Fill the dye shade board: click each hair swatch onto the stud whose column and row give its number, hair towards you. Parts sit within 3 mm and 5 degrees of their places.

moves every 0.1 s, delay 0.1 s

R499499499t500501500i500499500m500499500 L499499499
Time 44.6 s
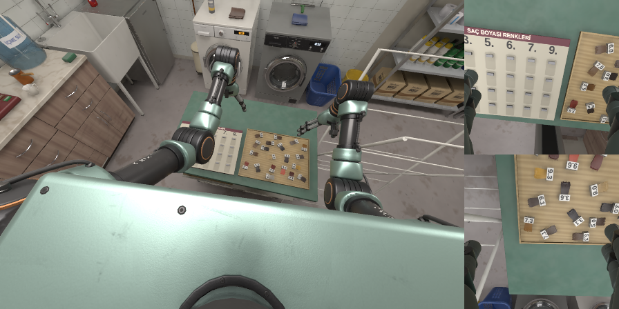C565 R594645344500600500401500513126t500425646i512574647m488574647e583613270 L496641377500600500599500488126t500575645i512426647m488426647e473596301 E508565

R499498499t500509500i500491500m500491500
R499496499t500512500i500488500m500488500
R499495499t500511500i500489500m500489500
Rt500508499i500490499m500490499
Rt500507500i500489500m500489500
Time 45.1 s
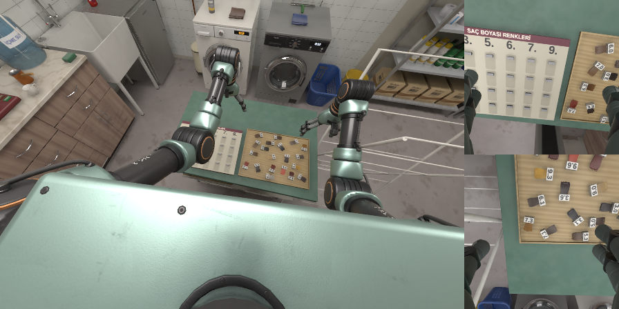C565 R594644345500600500401500512107t500437646i512561647m488561647e583612270 L496641377500600500599500488126t500575645i512426647m488426647e473596302 E508565

Rt500506500i500489500m500489500
Rt500506500i500488500m500488500
Rt500507500i500489500m500489500
R499499498t500508500i500489500m500489500
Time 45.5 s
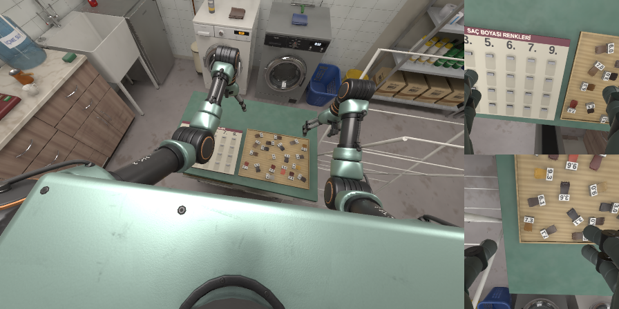C565 R594644345500600500401500513086t500445646i512548647m488548647e583612270 L496641377500600500599500488126t500575645i512426647m488426647e473596302 E508565

R498498498t500508500i500488500m500488500
Rt500508500i500488500m500488500
Rt500509500i500488500m500488500
Rt500509500i500489500m500489500
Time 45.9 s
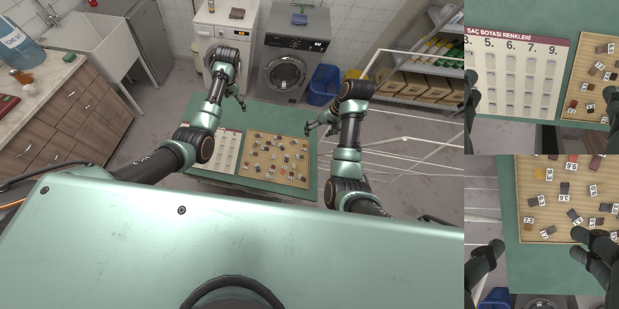C565 R594644344500600500401500513063t500454646i512535647m488535647e583612270 L496641377500600500599500488126t500575645i512426647m488426647e473596302 E508565

Rt500510500i500495500m500495500
Rt500512500i500495500m500495500
Rt500512500 B501502502
Rt500504499i500494499m500494499 B503509512
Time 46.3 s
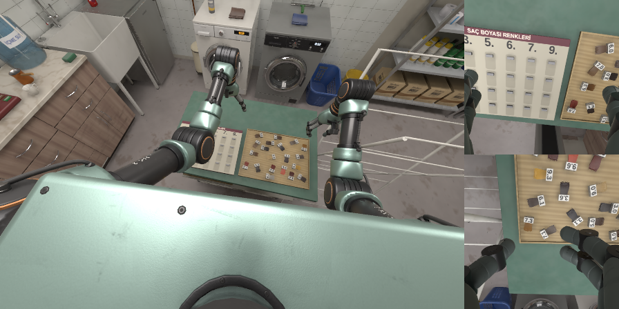C565 R594644344500600500401500513046t500464646i512527647m488527647e583612270 L496641377500600500599500488126t500575645i512426647m488426647e473596302 E508565

Rt500502500i500499500m500499500 B505520527
R495498500t500505499i500497499m500497499 B508531543
Rt500512497i500494498m500494498 B510541556
Rt500501500i500501500m500501500 B512550567
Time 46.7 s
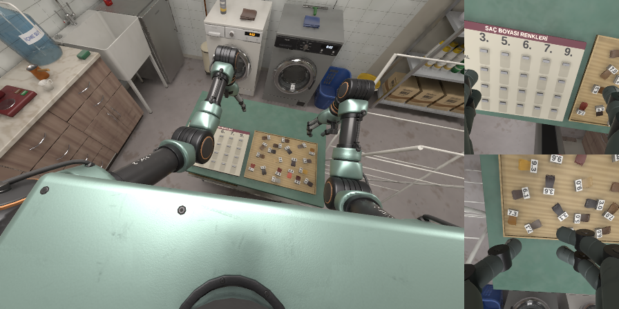C565 R592644345499600500401499512034t500472645i512523646m488523646e576613274 L494641378499600500599501488126t500575645i512426647m488426647e465596303 E508565

Rt500499501i500503501m500503501 B513554573
B513555575
B512553573
Ri500501500m500501500 B511548565
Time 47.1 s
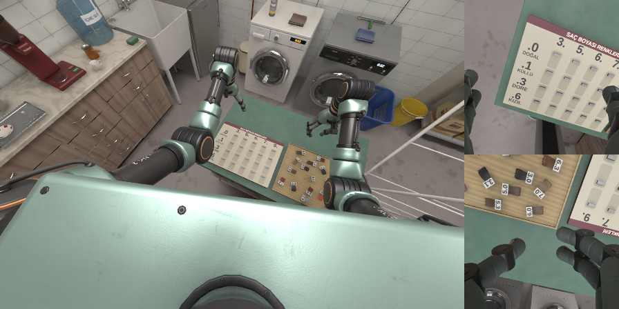C566 R594644344500600500401500512034t500474646i512524647m488524647e580613271 L496641377500600500599500488126t500575645i512426647m488426647e469596300 E508565

B510541556
B507529541
B505518527
hold
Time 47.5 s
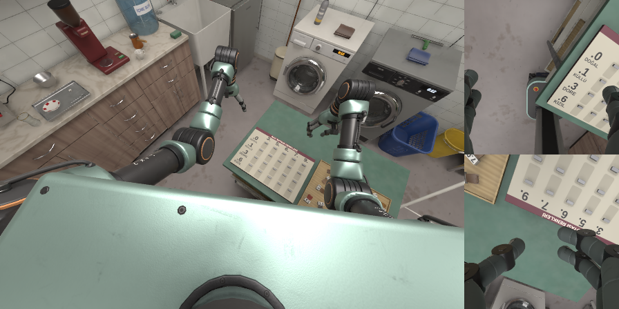C566 R595644343501600500401501513034t500473646i512525647m488525647e584613269 L497641377501600500599499488126t500575645i512426647m488426647e474596300 E508565

hold
hold
hold
hold
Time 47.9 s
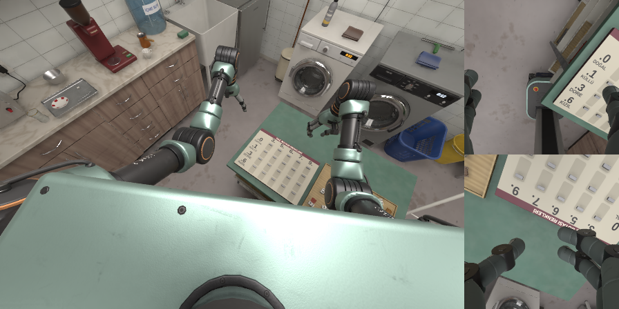C565 R594644344500600500401500513034t500473646i512525647m488525647e582613270 L496641377500600500599500487126t500575645i512426647m488426647e471596302 E508565

hold
hold
hold
hold
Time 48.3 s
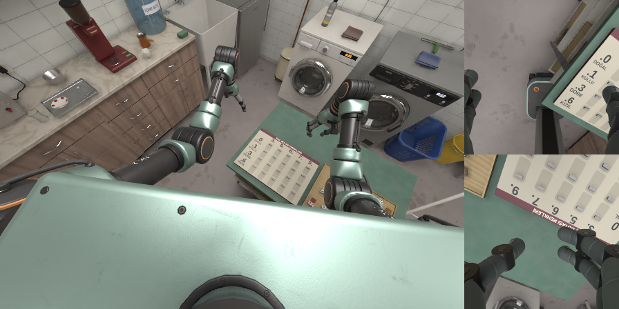C565 R594644344500600500401500512034t500473646i512525647m488525647e584612269 L496641377500600500599500488126t500575645i512426647m488426647e473596301 E508565

hold
E488498
L498499499 E462494
E428488
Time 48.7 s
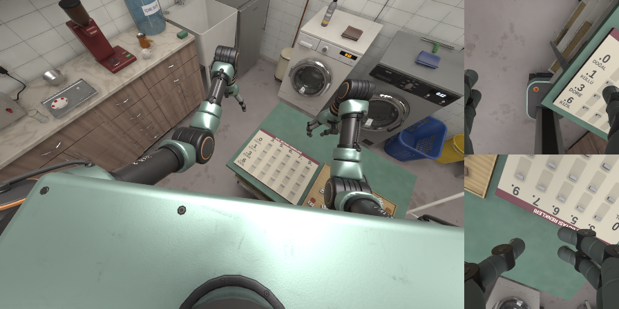C565 R592644346500600500401500510034t500473646i512525647m488525647e582613271 L493641377500600500599500490126t500575645i512426647m488426647e471596301 E506565

E403484
E395482
E408485
E439490
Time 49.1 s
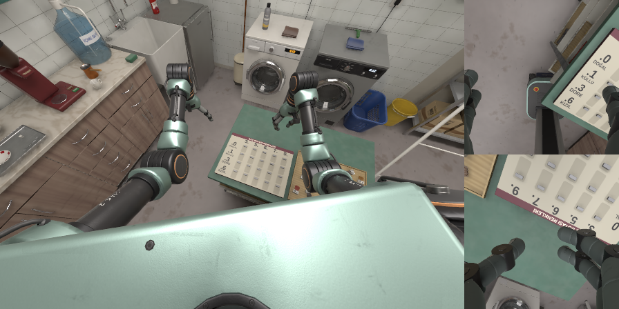C562 R545645370500600500404500473034t500473646i512525647m488525647e563614297 L442642363500600500596500527126t500575645i512426647m488426647e449597284 E485561

hold
hold
hold
hold
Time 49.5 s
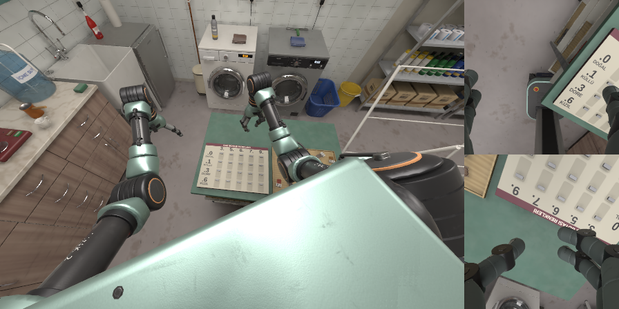C560 R523646375500600500409500459034t500473646i512525647m488525647e553614306 L422642352500600500591500541126t500575645i512426647m488426647e442597275 E476560

hold
hold
R504506495500498500500
R511515491500495500500
R522530483500491500500
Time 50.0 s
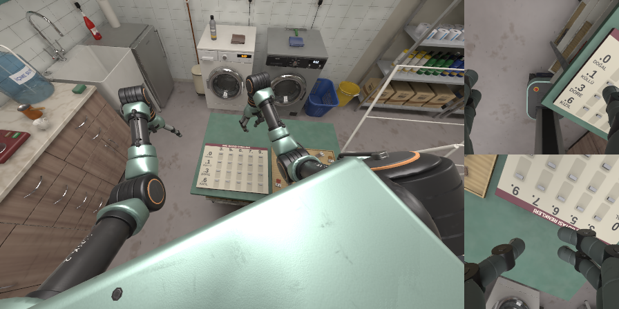C560 R524648374500600500410500457034t500473646i512525647m488525647e555615304 L422642352500600500591500542126t500575645i512426647m488426647e442597275 E476560

R532541477500487500500
R539549471500484500500
R541550469500482500500
R542547469500482500500
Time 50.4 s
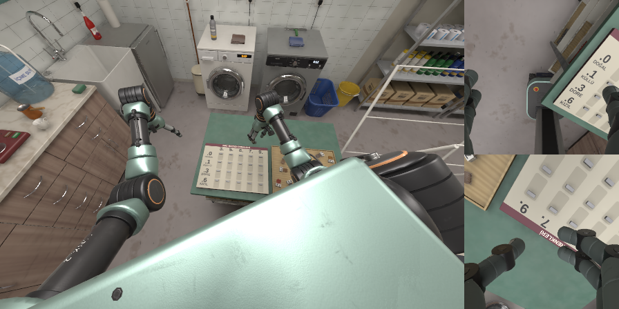C560 R538665365500600500420500440034t500473646i512525647m488525647e572619291 L422642352500600500591500542126t500575645i512426647m488426647e442597275 E476560

R541544470500482501500
R542540469500481500500
R541534469501482500500
R540528470501483500500
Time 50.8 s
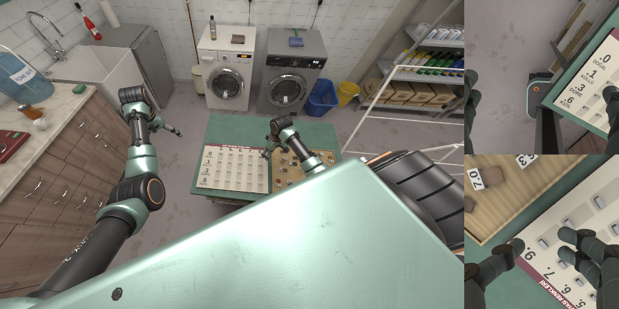C560 R555683353500600499439499421034t500473646i512525647m488525647e589617279 L422642352500600500591500542126t500575645i512426647m488426647e442597275 E476560

R535520473500485501500
R526512480500488500500
R516505487500492500500
R507501494
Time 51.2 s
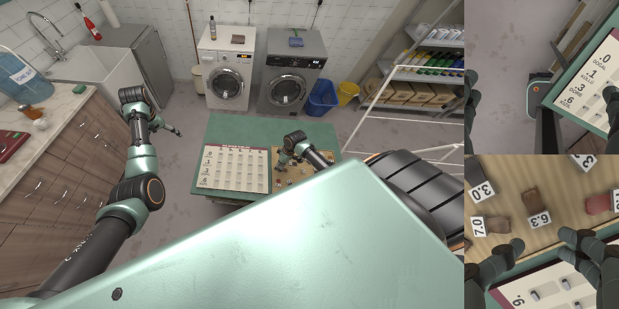C560 R567691344500600500455500411034t500473646i512525647m488525647e599612273 L422642352500600500591500542126t500575645i512426647m488426647e441597276 E476560

hold
hold
hold
R499501498
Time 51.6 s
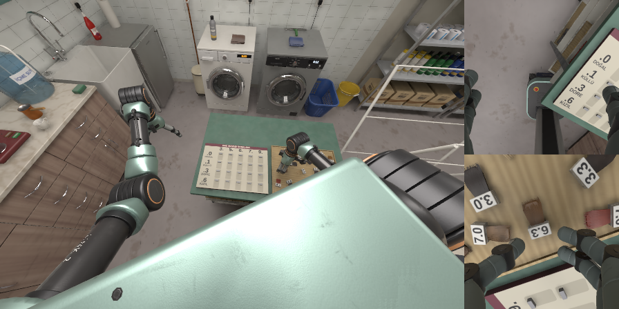C560 R569692343500600499457499410034t500473646i512525647m488525647e600611273 L422642352500600500591500542126t500575645i512426647m488426647e442597275 E476560

R499505499
R499509499
R499511500
R500512499
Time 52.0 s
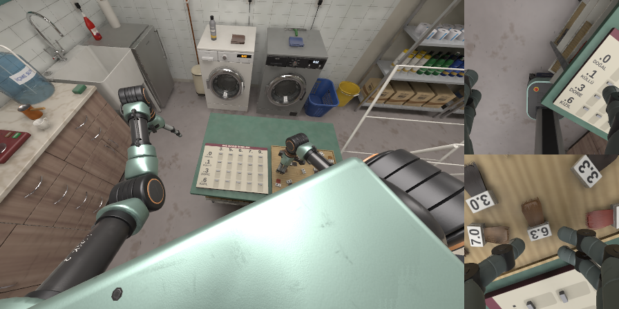C560 R569695343500600499457499410034t500473646i512525647m488525647e597613273 L422642352500600500591500542126t500575645i512426647m488426647e441597276 E476560

R499511499
R500509499
R500506499
R500503499
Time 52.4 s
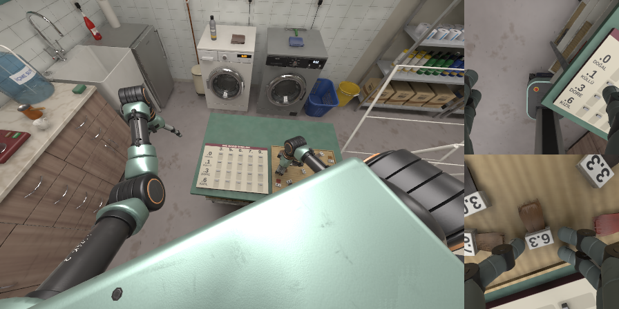C560 R569699344500600499457499410034t500473646i512525647m488525647e595615273 L422642352500600500591500542126t500575645i512426647m488426647e442597275 E476560

hold
hold
hold
R499498498t500504500i500496500m500496500
R499497498t500505500i500495500m500495500
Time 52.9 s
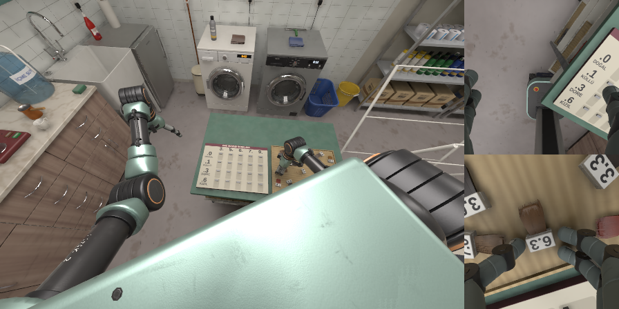C560 R569700344500600500457500410034t500474646i512525647m488525647e595615273 L422642352500600500591500542126t500575645i512426647m488426647e442597276 E476560

R500497498t500505500i500495500m500495500
R500496498t500501500i500499500m500499500
R500488498t500509497i500493498m500493498
R499479499t500516494i500488496m500489496
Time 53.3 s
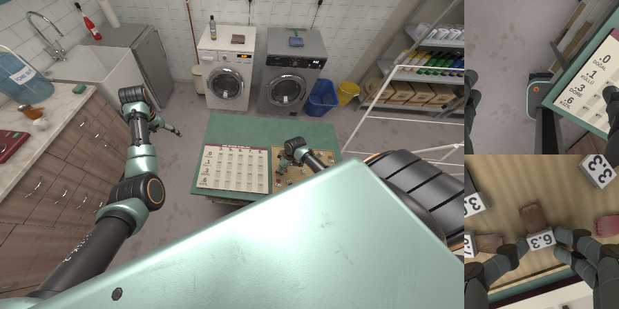C560 R569699343500600499457499410025t500478646i512521647m488520647e596614273 L422642352500600500591500542126t500575645i512426647m488426647e442597275 E476560

R496476499500502499500t500517494i500487496m500487496
R490479498500506500500t500513495i500486495m500492497
R479484497500516500500t500509497i500486496m500497500
R466488496500525500500t500506498i500488496m500502501
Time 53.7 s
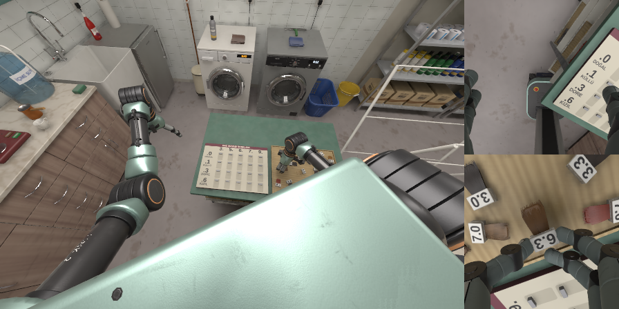C560 R566690343500600500451500413014t500484644i512522647m488508643e597613273 L422642352500600500591500542126t500575645i512426647m488426647e441597275 E476560

R454492494500533500500t500504499i500489497m500504502
R446493494500539499500t500502500i500491498m500504502
R443496493499541499500t500501500i500492498m500504502
R443498493500541500500i500493498m500504501
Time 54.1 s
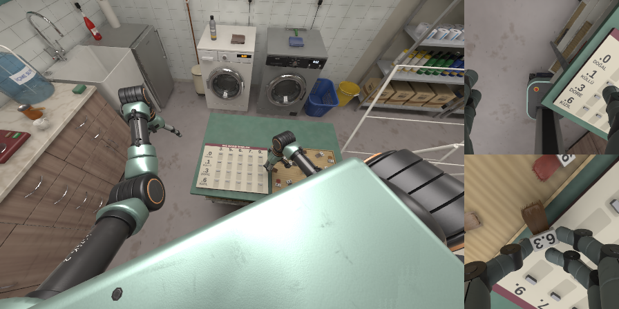C560 R547687341500600500415500447017t500482645i512522647m488512645e578623270 L422642352500600500591500542126t500575645i512426647m488426647e441597275 E476560

R445500493500541500500t500501500m500504501
R445502493500541500500i500495499
R448504494500539500500t500501500
R453506494500535500500i500496499
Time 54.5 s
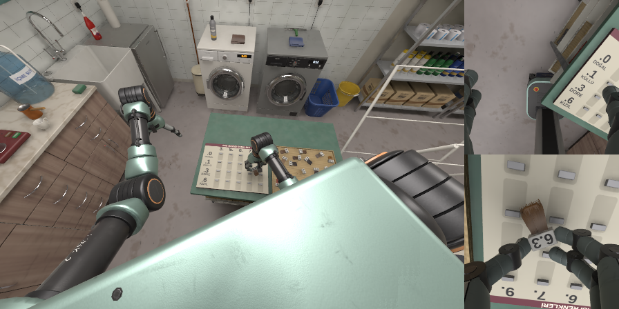C560 R525688339500600499400500501021t500480646i512521647m488516646e555627266 L422642352500600500591500542126t500575645i512426647m488426647e442597275 E476560

R464506495500526500500m500501500
R477505497500516500500
R490503498500508500500t500501499m500501500
Ri500497499
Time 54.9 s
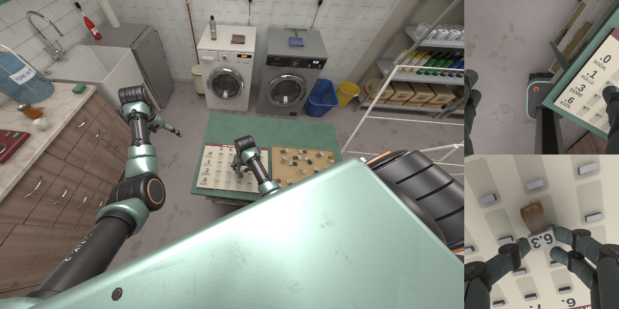C560 R512690337500600499406500534021t500480646i512521647m488517646e545627266 L422642352500600500591500542126t500575645i512426647m488426647e442597275 E476560

Rt500502499i500496499
R501499499t500505499i500495499m500499500
R500500499t500507498i500493498m500497499
R499504500497502501500
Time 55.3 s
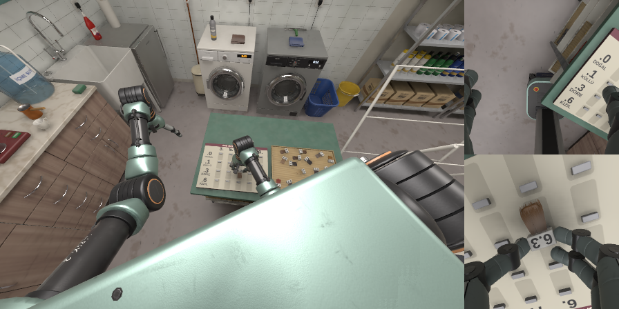C560 R511691337500600499406500535021t500480646i512520647m488517646e545627266 L422642352500600500591500542126t500575645i512426647m488426647e442597275 E476560

R499508502494504501500i500492498m500497499
R500510502495503501500t500505498i500493498m500499500
R501509500t500504498i500494498
R501508498t500503499m500501500
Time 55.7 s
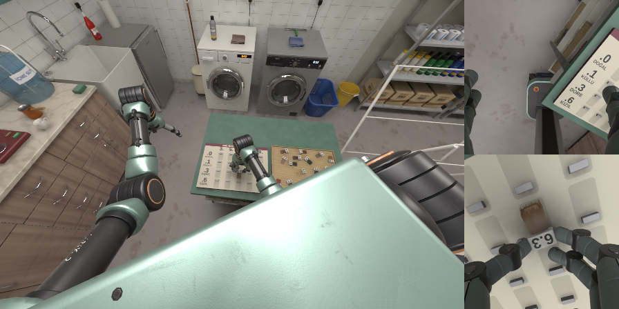C560 R511694338499600493408501538019t500481645i512520647m488514645e546626270 L422642352500600500591500542126t500575645i512426647m488426647e442597275 E476560

R500506498
Ri500493498
R500500499t500505499
Ri500492498m500499500
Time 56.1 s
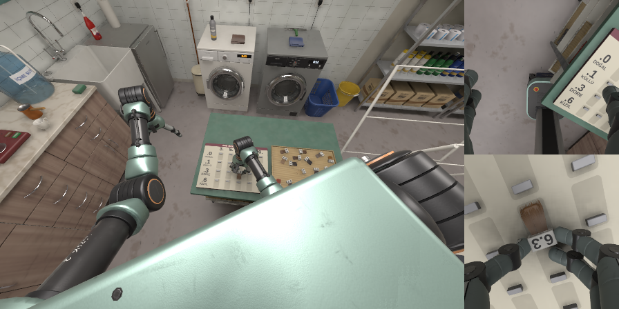C560 R511696338498600493408501538020t500481645i512520647m488515645e546626270 L422642352500600500591500542126t500575645i512426647m488426647e442597275 E476560

hold
Rt500504499i500494499
Rt500501499i500498499m500501500
R500498499t500499500i500501500
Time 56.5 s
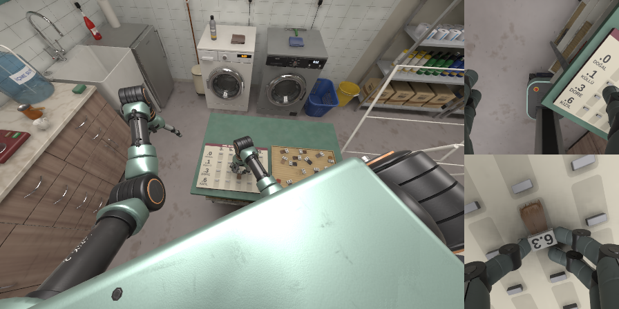C560 R511696338498600493408501538019t500481646i512521647m488514645e546626270 L422642352500600500591500542126t500575645i512426647m488426647e442597275 E476560

Rt500498500i500502500m500503500
R500497499t500496500i500503500m500504500
R500494499t500495500i500504500m500505500
R500491499t500495500m500507501
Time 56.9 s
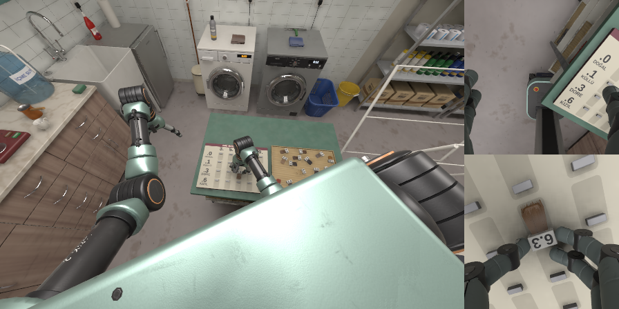C560 R511696338498600493408501538025t500478646i512523647m488517645e546626270 L422642352500600500591500542126t500575645i512426647m488426647e442597275 E476560

R498488499500500501500i500502500m500506501
R495488499500500502500m500505501
R489491501501500504500
R485496501501500506500
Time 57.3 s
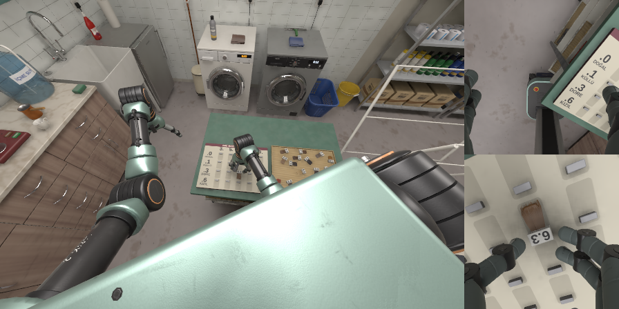C560 R510692338496600493408499538033t500474646i512525647m488523646e545626270 L422642352500600500591500542126t500575645i512426647m488426647e442597275 E476560

R486500501501500506500
R490504501500500504500
R496507500
R500508499
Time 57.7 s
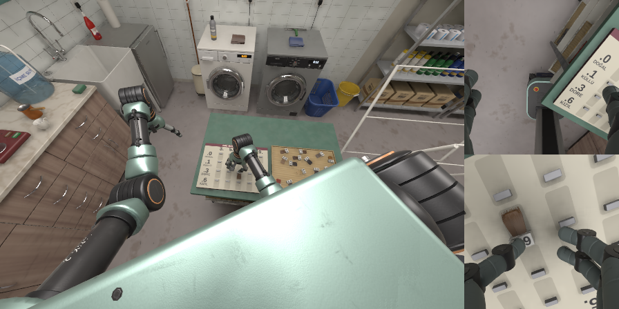C560 R505693339490599494408493538034t500474646i512526647m488524646e544626271 L422642352500600500591500542126t500575645i512426647m488426647e442597275 E476560

R502509499
R502511499
hold
hold
